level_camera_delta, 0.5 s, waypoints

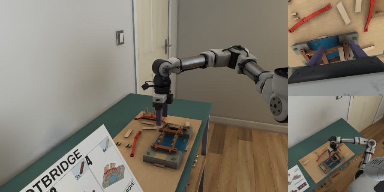R 68 427 865, 0 100 0, 36 0 93, 80. Base. Camera 529, -1 35 94, 100 3 0

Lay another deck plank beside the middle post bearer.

R349547526500491501499 B500500500
